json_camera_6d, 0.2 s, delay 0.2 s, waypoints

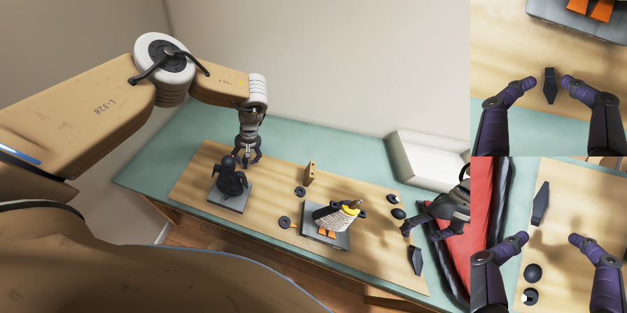R 532 226 451, -5 82 57, -99 -13 10, 53, tips 0 -35 146, 0 34 147. L 45 19 633, 0 64 77, -100 -2 2, 31, tips 0 24 146, 0 -24 146. Base. Head 20 52. Camera 1357, 0 -61 -79
{"right": {"position": [0.532, 0.226, 0.451], "rotation": [-0.156, 0.556, -0.816, -0.986, -0.132, 0.099], "gripper": 0.053, "thumb": [0.000, -0.035, 0.146], "index": [0.000, 0.034, 0.147]}, "left": {"position": [0.045, 0.019, 0.633], "rotation": [-0.030, 0.768, -0.640, -1.000, -0.022, 0.021], "gripper": 0.031, "thumb": [0.000, 0.024, 0.146], "index": [0.000, -0.024, 0.146]}, "base": [0.000, 0.000, 0.000], "head": [0.351, 0.907]}

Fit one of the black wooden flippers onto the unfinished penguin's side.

{"right": {"position": [0.554, 0.254, 0.451], "rotation": [-0.381, 0.479, -0.791, -0.915, -0.319, 0.247], "gripper": 0.053, "thumb": [0.000, -0.035, 0.146], "index": [0.000, 0.034, 0.147]}, "left": {"position": [0.044, 0.019, 0.633], "rotation": [-0.029, 0.771, -0.636, -1.000, -0.023, 0.018], "gripper": 0.032, "thumb": [0.000, 0.024, 0.146], "index": [0.000, -0.023, 0.146]}, "base": [0.000, 0.000, 0.000], "head": [0.348, 0.907]}
